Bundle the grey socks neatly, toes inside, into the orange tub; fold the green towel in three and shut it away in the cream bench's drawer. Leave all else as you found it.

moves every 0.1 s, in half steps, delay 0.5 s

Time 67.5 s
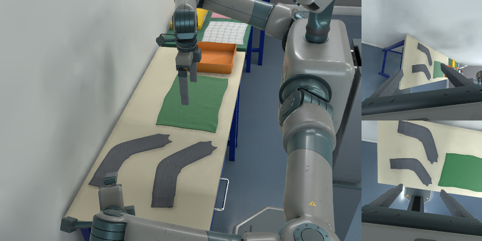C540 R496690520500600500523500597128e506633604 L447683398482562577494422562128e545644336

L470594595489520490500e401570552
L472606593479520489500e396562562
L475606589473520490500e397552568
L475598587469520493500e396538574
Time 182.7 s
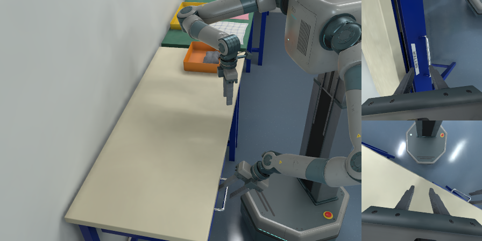C540 R536744576500600500512500401050e500682652 L526790486438577514575564483065e619693427

L520452501
hold
L504496503498500498500
hold
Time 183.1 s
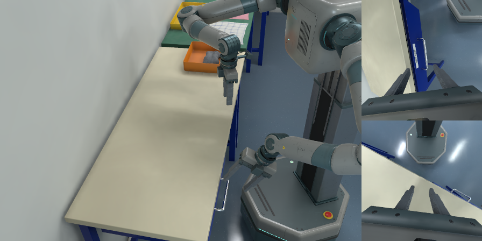C540 R536744576500600500512500401050e500682652 L535773484453588510586548481079e620679422

hold
hold
hold
hold
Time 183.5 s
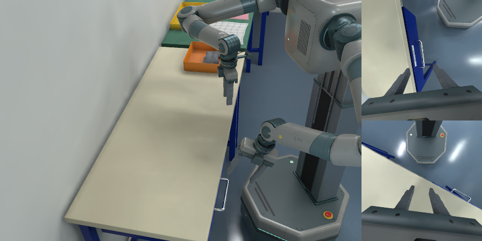C540 R536744576500600500512500401050e500683652 L538764483463593509590538480079e619672421

hold
hold
hold
hold
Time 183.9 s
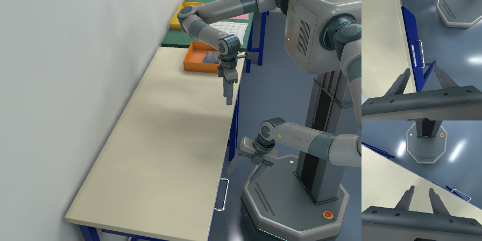C540 R536744576500600500512500401050e500682652 L538764484463593508590537480079e618672421

hold
hold
hold
hold
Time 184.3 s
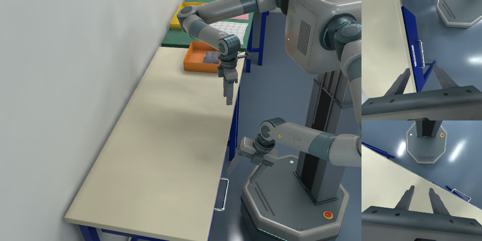C540 R536744576500600500512500401050e500682652 L538764484463593508590537480079e618672421

hold
hold
hold
hold
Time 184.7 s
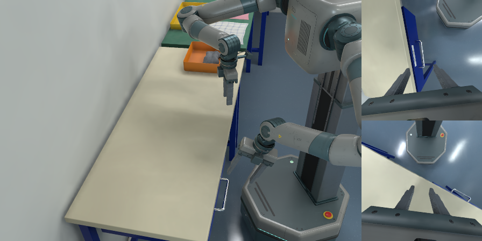C540 R536744576500600500512500401050e500682652 L538764484463593508590537480079e618672421

done
